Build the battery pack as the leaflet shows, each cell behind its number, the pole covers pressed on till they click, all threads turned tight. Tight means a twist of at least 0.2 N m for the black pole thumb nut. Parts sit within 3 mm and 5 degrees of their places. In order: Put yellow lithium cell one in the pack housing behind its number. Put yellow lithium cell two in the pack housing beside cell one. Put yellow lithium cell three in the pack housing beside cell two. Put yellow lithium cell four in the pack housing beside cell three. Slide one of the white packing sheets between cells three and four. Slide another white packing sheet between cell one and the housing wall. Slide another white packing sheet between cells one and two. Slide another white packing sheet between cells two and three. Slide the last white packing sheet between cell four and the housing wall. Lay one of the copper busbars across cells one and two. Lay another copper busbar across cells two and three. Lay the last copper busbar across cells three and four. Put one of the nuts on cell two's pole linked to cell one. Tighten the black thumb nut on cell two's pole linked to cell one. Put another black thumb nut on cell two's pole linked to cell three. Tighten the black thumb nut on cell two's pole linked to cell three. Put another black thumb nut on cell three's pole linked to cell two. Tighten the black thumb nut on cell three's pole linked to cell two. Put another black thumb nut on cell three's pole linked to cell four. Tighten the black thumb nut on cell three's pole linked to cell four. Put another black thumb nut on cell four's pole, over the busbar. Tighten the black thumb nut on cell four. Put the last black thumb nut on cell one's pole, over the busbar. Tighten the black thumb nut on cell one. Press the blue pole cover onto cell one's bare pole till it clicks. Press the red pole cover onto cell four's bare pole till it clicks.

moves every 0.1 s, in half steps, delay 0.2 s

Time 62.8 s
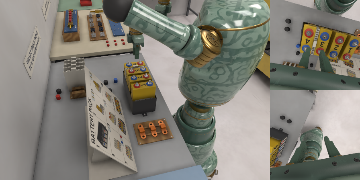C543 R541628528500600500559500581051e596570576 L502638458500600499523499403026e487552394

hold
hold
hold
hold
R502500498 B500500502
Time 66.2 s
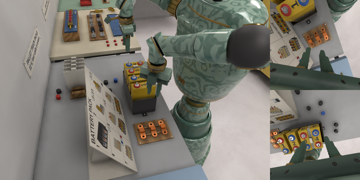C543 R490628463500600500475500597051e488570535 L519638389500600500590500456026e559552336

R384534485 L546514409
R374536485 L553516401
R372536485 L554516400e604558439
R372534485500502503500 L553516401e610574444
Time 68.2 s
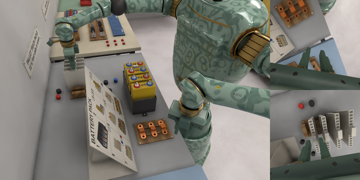C543 R419655454500600500476500597023e478587496 L542645345500600500590500456026e604574312

hold
hold
hold
R502500501500500500497
hold
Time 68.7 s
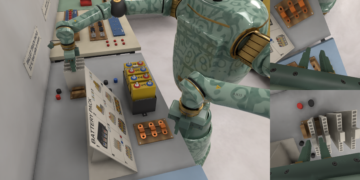C543 R419657454500600500476500597023e478589495 L542645345500600500590500456026e604574312

R502500501500500500497
hold
R500498500500500500497
hold
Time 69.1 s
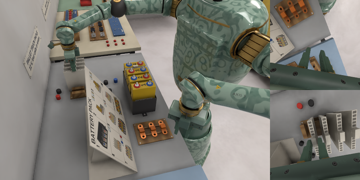C543 R419658455500600500476500597017e478589495 L542645345500600500590500456026e604574312

R502498501500500500497
hold
R500498500500500500497
hold
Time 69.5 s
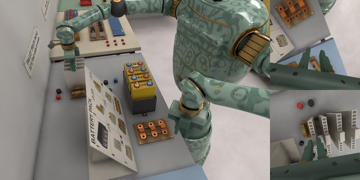C543 R419658455500600500476500597012e478589495 L542645345500600500590500456026e604574312

R500494500
R502470501
R504440501
R510416503
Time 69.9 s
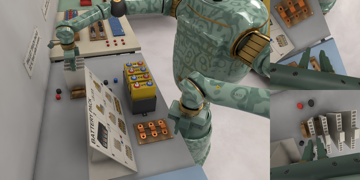C543 R419657454500600501476499597011e478589495 L542645345500600500590500456026e604574312

R521402506
R544396509498500499500
R566394514
R578394514
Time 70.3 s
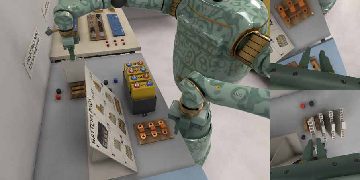C543 R422638455500600500476499597011e478578500 L542645345500600500590500456026e604574312

R586402507
R598424483
R606446459
R612464443
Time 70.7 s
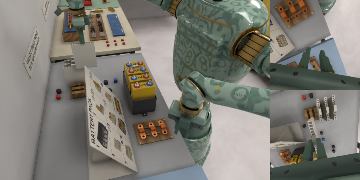C543 R439616457499600500476500597011e482565514 L542645345500600500590500456026e604574312

R615476435
R616484431
R616486431
R617490429
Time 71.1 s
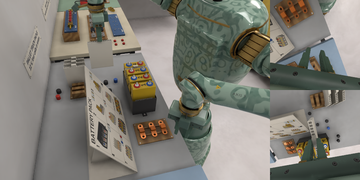C543 R463609445499600500476500597011e484559515 L542645345500600500590500456026e604574312

R617496429
R617500429
R616500431
R612500433
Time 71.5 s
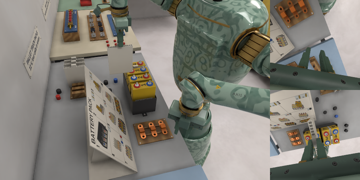C543 R488607430499600501476499597011e484557504 L542645345500600500590500456026e604574312

R602502438
R575510457
R543516475
R519512489
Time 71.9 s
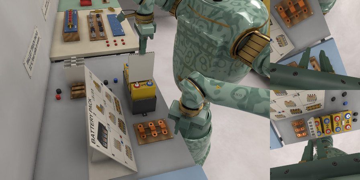C543 R510607417499600501476499597011e485555487 L542645345500600500590500456026e604574312

hold
hold
hold
R500520503
R501540506
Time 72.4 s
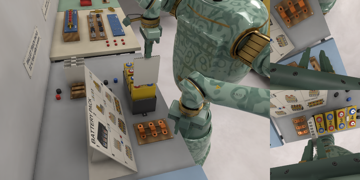C543 R513609415500600500476500597011e486557482 L542645345500600500590500456026e604574312

R500548503500498503500
R500550500
R500566500500500500500
R500586503
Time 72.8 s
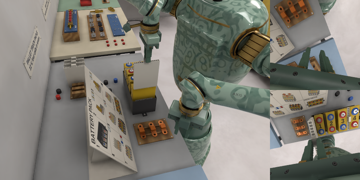C543 R513617415499600500476500597011e484561482 L542645345500600500590500456026e604574312

R499598502
R500604500
R500596500
R502580501
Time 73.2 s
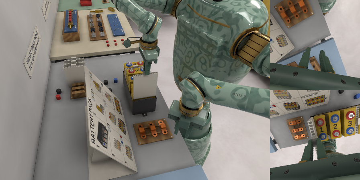C543 R513634415499600500476500597011e482571480 L542645345500600500590500456026e604574312

R499556502
R499536502
R502518501
R502506501
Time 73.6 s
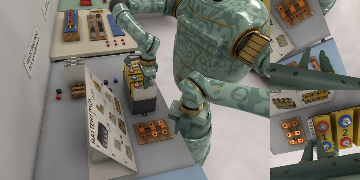C543 R514652415499600500476500597011e481582478 L542645345500600500590500456026e604574312

hold
hold
R502502501502500501515
hold
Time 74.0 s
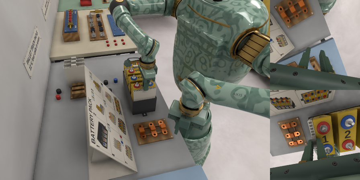C543 R514654415499600500476500597011e481584478 L542645345500600500590500456026e604574312

hold
R500498500
R499484502
R499460502
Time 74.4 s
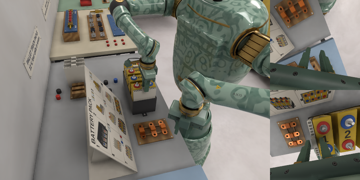C543 R514655415499600500476499597026e481584478 L542645345500600500590500456026e604574312

R487450507
R468458518
R441474530
R414488544
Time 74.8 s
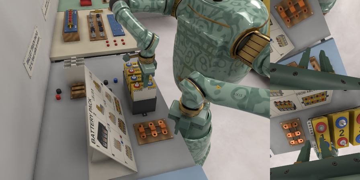C543 R511647416499600500476499597026e481580480 L542645345500600500590500456026e604574312

R395496552
R390500556
R390500556500500500500
R390502556
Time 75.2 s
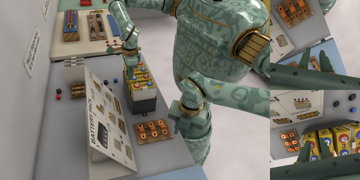C543 R492645426499600500476500597026e479577494 L542645345500600500590500456026e604574312

R390504556
R390506556
R390506556499502502500
R390506556
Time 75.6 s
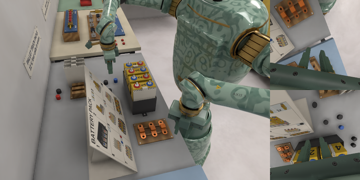C543 R467646438500600500476500597026e479577507 L542645345500600500590500456026e604574312

R390506556
R390504556502500501500
R391504554
R392504552
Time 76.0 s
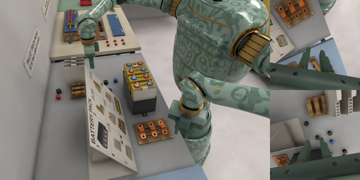C543 R443647450500600499476501597026e479578512 L542645345500600500590500456026e604574312

R404504547
R430504534
R458502521
R482500506
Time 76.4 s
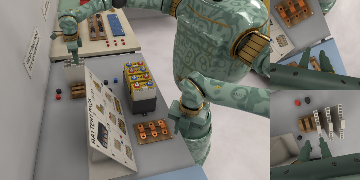C543 R421648461501600500476500597026e478581506 L542645345500600500590500456026e604574312

hold
hold
hold
hold
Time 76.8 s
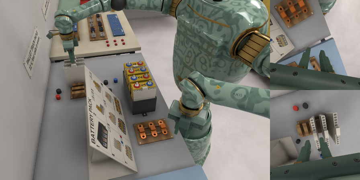C543 R418649463500600500476500597026e478583502 L542645345500600500590500456026e604574312

R500518503500500500497
R498538506
R499542504
R499534502
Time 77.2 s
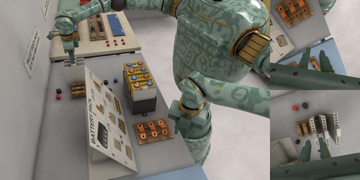C543 R417651463500600500476500597023e478583502 L542645345500600500590500456026e604574312

R502520501
hold
hold
R500500500
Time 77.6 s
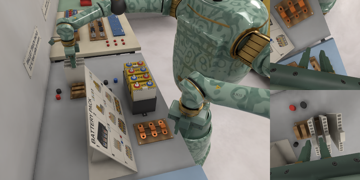C543 R417658463500600500476500597023e478588501 L542645345500600500590500456026e604574312

hold
hold
R502498501500500500497
hold
R500498500500500500497
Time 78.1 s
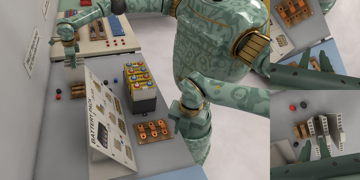C543 R417658463500600500476500597023e478588501 L542645345500600500590500456026e604574312

R500498500500500500497
R502500501500500500497
R502500501500500500497
R500498500500500500497
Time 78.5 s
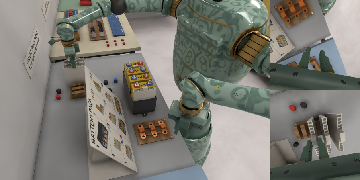C543 R417658463500600500476500597017e478588501 L542645345500600500590500456026e604574312

R500498500500500500497
R500500500500500500497
R502500501
R502494501
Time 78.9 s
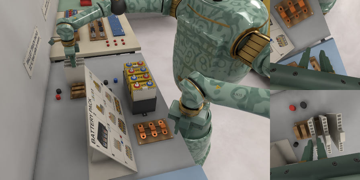C543 R417658463500600500476500597012e478588501 L542645345500600500590500456026e604574312

R502470501500500500497
R503442500
R509418502
R520406503
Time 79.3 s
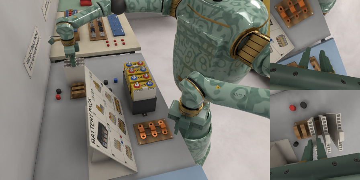C543 R417655463500600500476500597011e478586501 L541645345500600500590500456026e604574312

R541400509
R563396514
R574396516
R582400509
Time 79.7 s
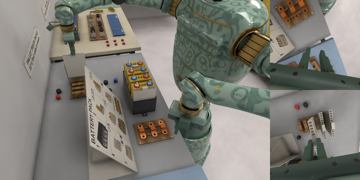C543 R421636464500600500476500597011e479575508 L542645345500600500590500456026e604574312

R593420489e530448546
R604442468500500497500
R611462453
R615474445
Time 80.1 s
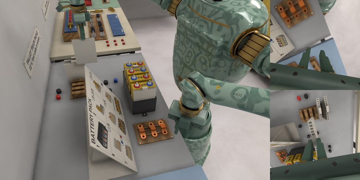C543 R439615465499600500476500597011e485562522 L542645345500600500590500456026e604574312

R614480440
R616486437
R618490438
R618494438
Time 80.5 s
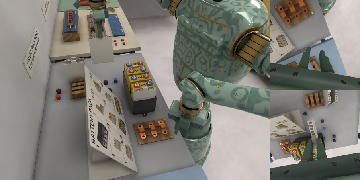C543 R463609454499600500476499597011e487557523 L542645345500600500590500456026e604574312

R616496437
R615500438
R610500442
R601502447
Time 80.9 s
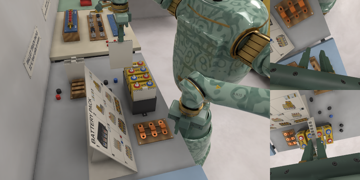C543 R488607441499600500477499597011e486555513 L542645345500600500590500456026e604574312

R573510463
R542516479
R517512491
R505504497498498499500
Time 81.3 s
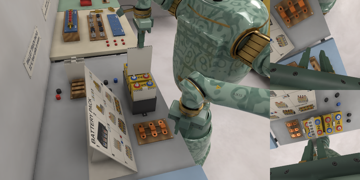C543 R506608431499600501476499597011e485553500 L542645345500600500590500456026e604574312

R503500500498498499500
hold
R502502501
R502520501
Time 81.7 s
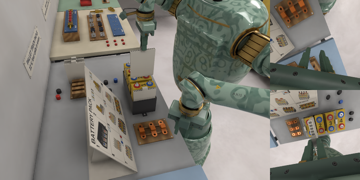C543 R510610430500600500476500597011e485554498 L542645345500600500590500456026e604574312

R503538502500500503500
R500546503
R500552503
R500566500e488534493
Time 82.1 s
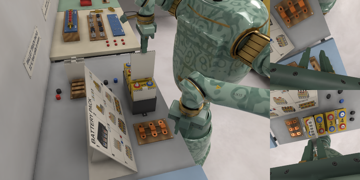C543 R510614430499600500476500597011e484557497 L542645345500600500590500456026e604574312

R500584500e487538490
R500598500500502500500e484550488
R500606500
R499596502
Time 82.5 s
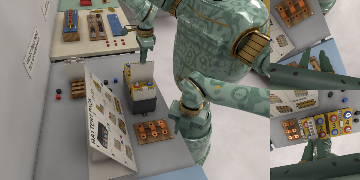C543 R510626430499600500476500597011e481564496 L542645345500600500590500456026e604574312

R499580502
R502560501
R502538501
R500518500
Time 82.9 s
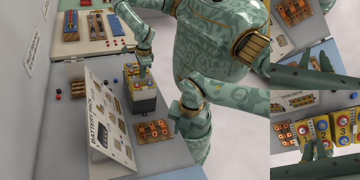C543 R510650430499600500476500597011e479576493 L542645345500600500590500456026e604575312

hold
hold
R503504502500500500515
hold
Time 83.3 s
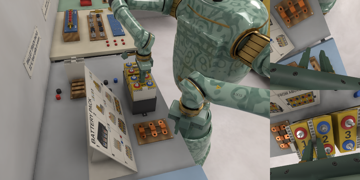C543 R510655430499600499476500597011e478580492 L542645345500600500590500456026e604575312

R500504503
hold
R499500504
R499474504
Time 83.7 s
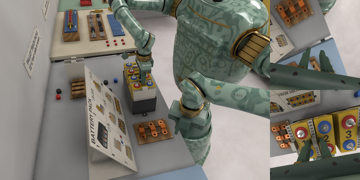C543 R510655429499600499476500597026e478580492 L542645345500600500590500456026e604575312

R493448505
R474448513
R447464525
R413482539
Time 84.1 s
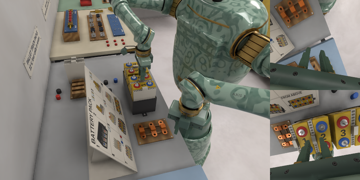C543 R509648431499600499476500597026e479576494 L542645345500600500590500456026e604575312

R389494550
R380500555
R377502556
R377504556
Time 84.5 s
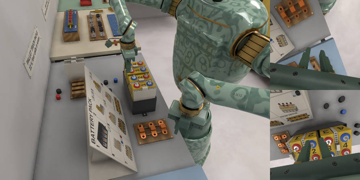C543 R489645439500600499476500597026e479573508 L542645345500600500590500456026e604575312

R377506556
R374506556
R374506556
R377506556
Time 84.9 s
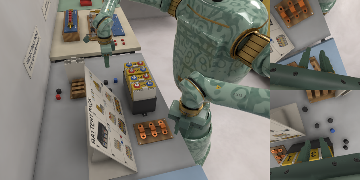C543 R462646451500600499476501597026e481574519 L542645345500600500590500456026e604575312

R378506554502500501500
R375506554
R381506551
R405504542
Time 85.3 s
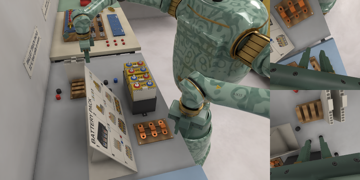C543 R435648463501600500476500597026e481577519 L542645345500600500590500456026e604575312

R432502531
R463500514
hold
R498500499
